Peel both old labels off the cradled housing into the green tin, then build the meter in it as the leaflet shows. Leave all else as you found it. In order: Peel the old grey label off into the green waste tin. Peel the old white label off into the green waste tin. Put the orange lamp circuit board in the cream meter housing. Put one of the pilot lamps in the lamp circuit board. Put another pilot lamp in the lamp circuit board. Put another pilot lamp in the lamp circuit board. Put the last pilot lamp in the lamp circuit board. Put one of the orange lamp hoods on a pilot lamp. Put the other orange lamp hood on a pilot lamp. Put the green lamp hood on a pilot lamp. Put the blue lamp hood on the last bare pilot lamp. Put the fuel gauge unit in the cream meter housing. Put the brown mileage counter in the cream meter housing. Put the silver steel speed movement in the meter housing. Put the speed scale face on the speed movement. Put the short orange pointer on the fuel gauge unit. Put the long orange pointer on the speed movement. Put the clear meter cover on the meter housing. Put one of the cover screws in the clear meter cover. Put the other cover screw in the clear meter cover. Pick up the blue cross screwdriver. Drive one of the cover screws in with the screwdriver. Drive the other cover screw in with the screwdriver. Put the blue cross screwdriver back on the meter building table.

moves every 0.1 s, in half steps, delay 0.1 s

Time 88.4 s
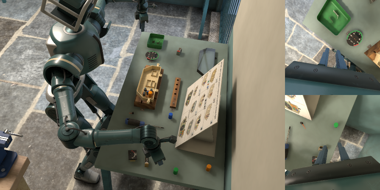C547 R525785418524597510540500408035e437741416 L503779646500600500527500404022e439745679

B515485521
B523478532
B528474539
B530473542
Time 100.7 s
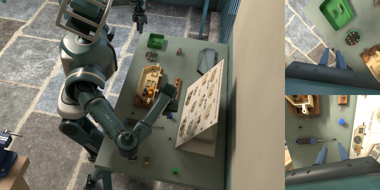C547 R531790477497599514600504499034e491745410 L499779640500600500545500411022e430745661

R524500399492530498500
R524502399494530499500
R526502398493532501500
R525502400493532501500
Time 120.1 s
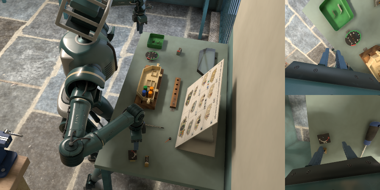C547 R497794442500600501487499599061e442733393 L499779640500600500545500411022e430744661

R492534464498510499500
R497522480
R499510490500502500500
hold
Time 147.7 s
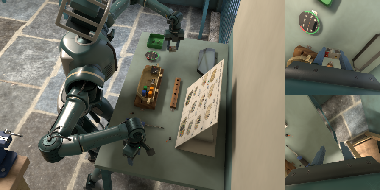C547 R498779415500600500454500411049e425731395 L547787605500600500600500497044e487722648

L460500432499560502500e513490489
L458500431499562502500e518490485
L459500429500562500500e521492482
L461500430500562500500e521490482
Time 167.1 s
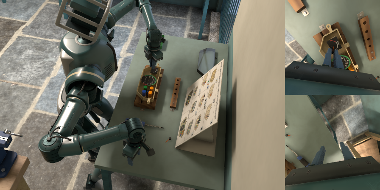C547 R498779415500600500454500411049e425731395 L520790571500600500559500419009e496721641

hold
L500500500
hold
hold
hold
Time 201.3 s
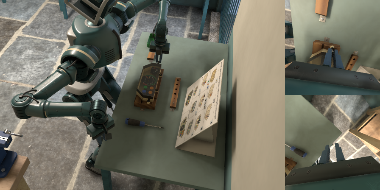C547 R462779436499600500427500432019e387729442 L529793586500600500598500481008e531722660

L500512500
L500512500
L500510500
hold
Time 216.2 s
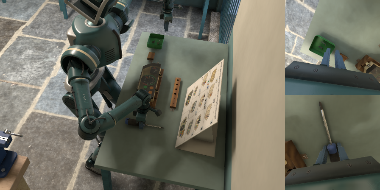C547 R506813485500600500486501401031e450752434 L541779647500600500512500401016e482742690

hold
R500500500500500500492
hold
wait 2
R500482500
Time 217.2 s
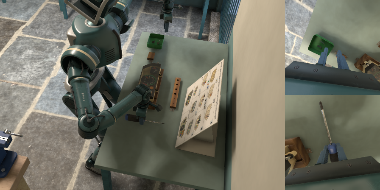C547 R506799485500600500484500401027e451747433 L540777643500600496511496401038e484741690

R504430523508538514500 L491456413480512503500
R505442528513550518500 L488452402477514504500
R506448531514556521500 L487452399476514503500
R506452535513558523500 L488450397476514503500
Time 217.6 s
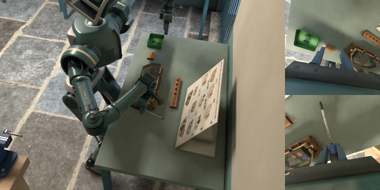C547 R506787490490599508456503410027e456745434 L538768625497598483502483402050e491737688

R508456539513558523500e527482508 L490450398476514503500
R513458543515558518500e518486505 L490448398473514503500
R515460547521560512500 L487448399473514503500
R516464550523560508500 L487448399476514503500
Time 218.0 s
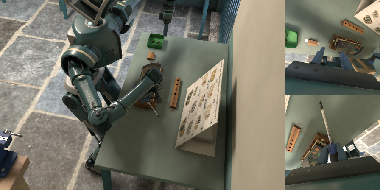C547 R509776500484594529417503444027e462742436 L535755599492593463491463408050e507729682

R518466551524558506500 L487448399476514503500e551462464
R521468553525558505500 L489448400475514504500e547462464
R523470554526558503500 L488448402475512504500e546462457
R525470555528558504500 L489448400476512503500
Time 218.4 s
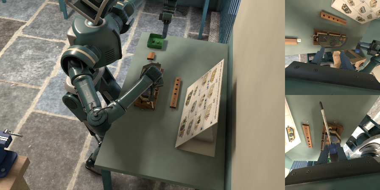C547 R513769512498586550401506486027e461742435 L532744577484584448483446417050e518721673

R524470552527558506500 L489448400474514502500
R522474544523552504500 L487450404474514502500
R518476537519544503500 L487458408476512503500e539476446
R512484527512530502500 L485486419485508503500e533482452
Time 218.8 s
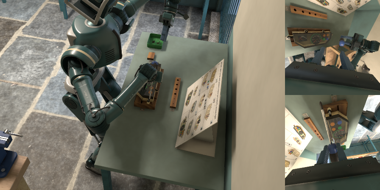C547 R518763522518577562403501526027e459742435 L530733555477573436477432430050e528714661

R507490516509518500500 L485514432490504501500e528490458
R503496506504508500500 L484536446496502500500
R501498503 L486542456
R500500500500500500500 L488536468
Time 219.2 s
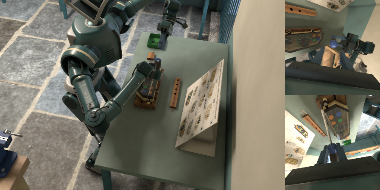C547 R519762524523574563406500534027e459742435 L526739542475571434475429434050e534713652

L493524480
L496512491
hold
hold
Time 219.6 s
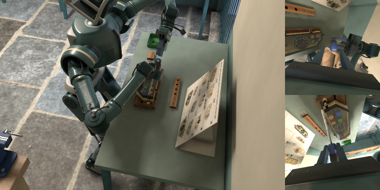C547 R519762524523574563406500534027e459742435 L525742540476571434475429434050e535713650

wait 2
L500508488
L497520476500498500494
R500500500 L494534465
L488542459
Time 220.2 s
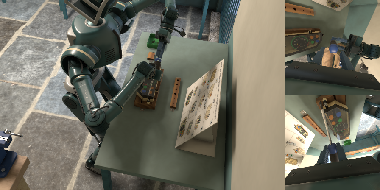C547 R519762524523574563406500534027e459742435 L525744537476571434476429433047e536713648

L485542460e516498463
L485538465e513496464
L489528474500500500500e509496471
L494520483
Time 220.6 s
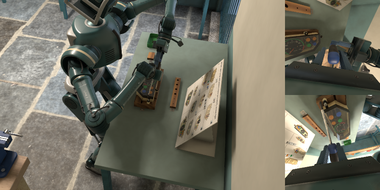C547 R519762524523574563406500534027e459742435 L522754528476571434476430433044e540713638

hold
L501502498
hold
L500500500500500500460
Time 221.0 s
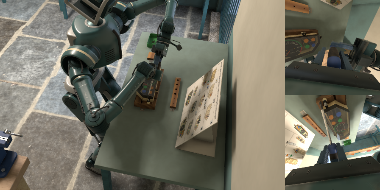C547 R519762524523574563406500534027e459742435 L521756526476571434476430433044e541713637

L500500500500500500460
L500500500500500500460
L500500500500500500466
hold
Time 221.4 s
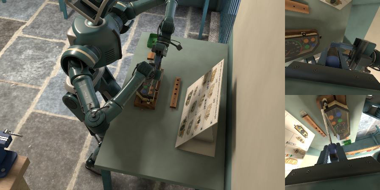C547 R519762524523574563406500534027e459742435 L521756526476571434476429433029e541713637

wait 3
R500498500500500500516
hold
R500500500
hold
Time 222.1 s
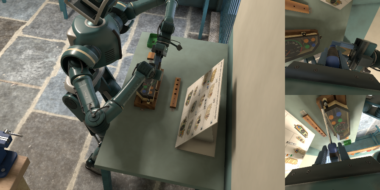C547 R519761524523574563406500534040e459742435 L521756526476571434476430433029e541713637

R497492494
R493478480
R487462461
R481452439
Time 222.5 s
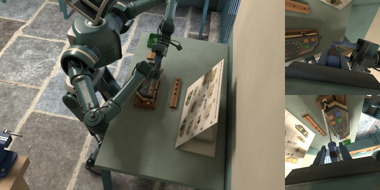C547 R518758521523574563406500534043e456740433 L521756526476571434476430433029e541713637

R477462421 L498498499505500498500
R479486409 L497496496515500494500
R480502403 L497494494529500489500
R480506403e426492489 L493490492545500484500
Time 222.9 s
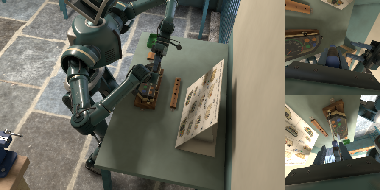C547 R514752503523574563406500534043e440739430 L521755526478577440474436428029e540708631

R479506409 L491486491556500481500e478418394
R483504420 L491482491560500478500e468420384
R488504439 L495482493557498479500e459432384
R493506462 L495484493554494481500
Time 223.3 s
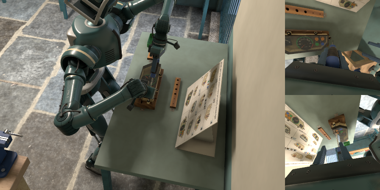C547 R510753484523574563406500534043e428737429 L519752524492597477467476409029e534691607

R497502480 L495486493539478487500
L497494494518456496500
R500500500 L498498495504442500500
L498500495500436500500e479478493
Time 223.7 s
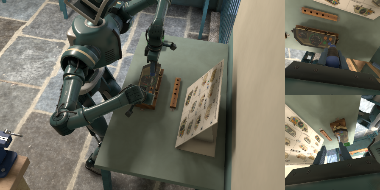C547 R509754480523574563406500534043e427737429 L518750522500600500484500401029e528686596

L497500494498436499500
L498498492498436499500
L497500494499436502500
L497500494499436502500e475480491
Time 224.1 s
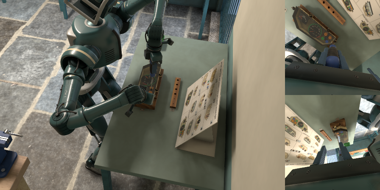C547 R509754480523575563406500534043e427737429 L518749520500600500538500408029e523681594

L498500492500436500500
L498498492500436500500
L497500494500436500500
L498500495500436500500
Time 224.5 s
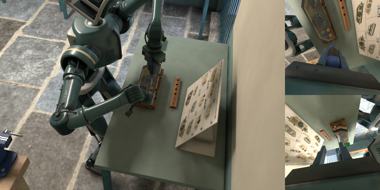C547 R509754480523575563406500534043e427737429 L517750519500600499577500437029e517677592

L498500495502436501500e471482486
L497500494502438501500
L497500494500436500500
L497500494500436500500
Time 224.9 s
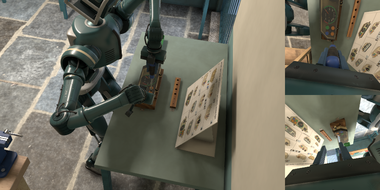C547 R509754480523575563406500534043e427737429 L517750517500600500598500481029e511674589

L498500495501436498500
L498500492501436498500
L498498492500436500500
L497500494500436500500e490498492
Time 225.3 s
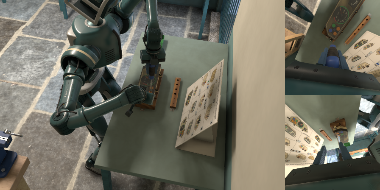C547 R509754480523575563406500534043e427737429 L516750516500600500596500530029e505671586

L498500495500436500500e505504496
L498502495500436500500
L498502495500436500500e498502495
L497502494500438500500e508506498
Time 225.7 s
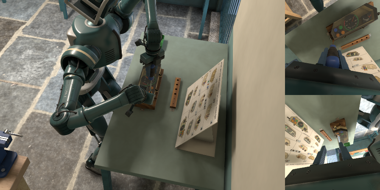C547 R509754480522575563406500534043e427737429 L516750515500600500574500567029e505672585

L498504495500436500500e505504496
L499504497500436500500e498502495
L497504496500436500500e500502496
L497504496500436500500e505504496
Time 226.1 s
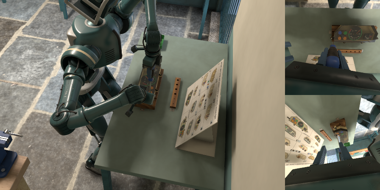C547 R509754480523575563406500534043e427737429 L515751514501600500528500596029e506673584

L500506496500436500500
R500500500 L500506496500438500500e501504494
L497508496500448500500
L498514499500464500500e503504495
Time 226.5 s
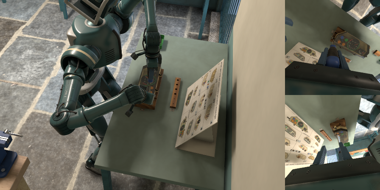C547 R509754480523575563406500534043e427737429 L515752512501600500481500598029e506673583

L498518499500478500500e512508495
L500520500e515512497
L500516500e513510498
L500508500e507506499
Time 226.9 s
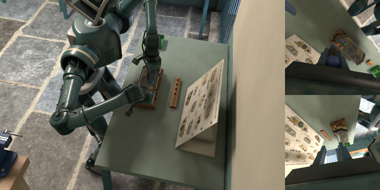C547 R509754480522575563406500534043e427737429 L515756512501600500468500595029e508675582

Le501500498
hold
hold
hold
L498502495
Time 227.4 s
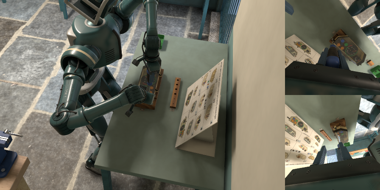C547 R509754480523575563406500534043e427737429 L515757512501600500468500595029e508675582

L496504491
L497510494
L499516497
L500518500
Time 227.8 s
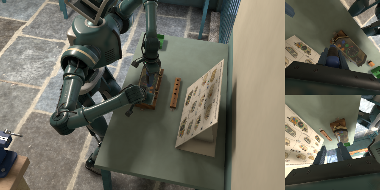C547 R509754480523575563406500534043e427737429 L514758511501600500468500595029e508676581

L500518500500508500500
L500516500500546500500
L497516501500590500500
L499514502499610502500
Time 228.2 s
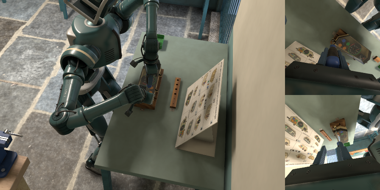C547 R509754480523575563406500534043e427737429 L514760511501600500492500600029e510677580

L499514502499612502500
L499514502499612502500
L501512503497614501500e536532509
L501512503497614501500e534532509
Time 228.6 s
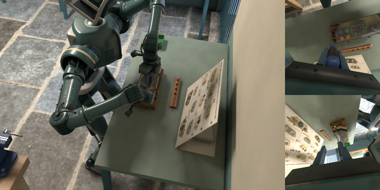C547 R509754480523575563406500534043e427737429 L514760512501600500576499565029e521685583

L502512501497614501500e535534508
L502512501499612502500e534536505
L502512501497614501500e531536506
L504512502497614501500e531538506
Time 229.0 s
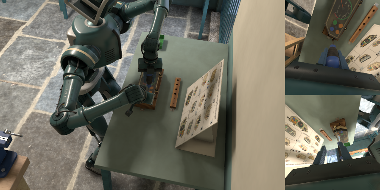C547 R509754480523575563406500534043e427737429 L514760512501600500599499485029e527692584

L504512500499614502500e528538504
L504512500499614502500e524536502
L503512499497612501500e522536501
L504512497497612501500e521536500
